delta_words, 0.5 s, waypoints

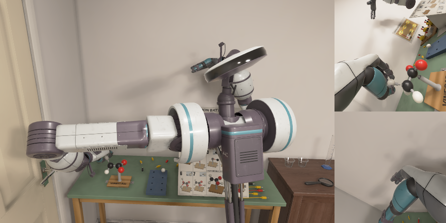R 171 215 1468, -93 38 2, 7 13 99, 119, tips 21 -14 152, 30 130 154, 6 130 155. L -371 741 1280, -1 69 73, -63 56 -54, 15, tips 21 -40 153, 34 -77 155, 8 -73 154. Base. Camera 926, 0 32 95, 100 -1 0

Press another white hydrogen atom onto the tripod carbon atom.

R right 0 tipaway 0t500500500 L right 1 down 2 close 14t504468487i497520493m500514494 B500500499
